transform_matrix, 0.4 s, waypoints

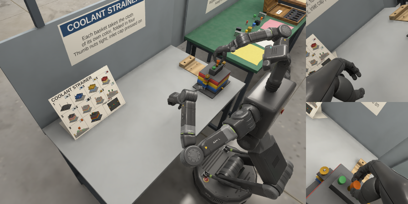R 410 -180 230, 0 7 -100, 99 14 1, 14, tips 15 31 124, 24 58 126, 7 62 125, -10 43 56, -22 41 51. L 397 281 163, -1 -9 -100, -99 17 0, 28, tips 15 -25 124, 24 -68 125, 6 -69 125, -10 -40 66, -22 -39 59. Base. Camera -93 1021 1188, 45 -48 -75, -73 -68 0
right matrix: -0.141 0.990 -0.005 0.410 0.988 0.141 0.070 -0.180 0.070 0.005 -0.998 0.230; gripper: 0.014; thumb: 0.015 0.031 0.124; index: 0.024 0.058 0.126; middle: 0.007 0.062 0.125; ring: -0.010 0.043 0.056; little: -0.022 0.041 0.051
left matrix: -0.168 -0.986 -0.013 0.397 -0.981 0.169 -0.091 0.281 0.092 -0.002 -0.996 0.163; gripper: 0.028; thumb: 0.015 -0.025 0.124; index: 0.024 -0.068 0.125; middle: 0.006 -0.069 0.125; ring: -0.010 -0.040 0.066; little: -0.022 -0.039 0.059
base: 0.000 0.000 0.000

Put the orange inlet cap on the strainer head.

right matrix: -0.141 0.990 -0.005 0.410 0.988 0.141 0.069 -0.179 0.069 0.005 -0.998 0.221; gripper: 0.000; thumb: 0.018 0.053 0.117; index: 0.022 0.046 0.121; middle: 0.006 0.052 0.121; ring: -0.010 0.043 0.055; little: -0.021 0.041 0.051
left matrix: -0.168 -0.986 -0.014 0.397 -0.981 0.169 -0.091 0.280 0.092 -0.002 -0.996 0.163; gripper: 0.029; thumb: 0.015 -0.026 0.124; middle: 0.006 -0.068 0.125; little: -0.021 -0.039 0.059
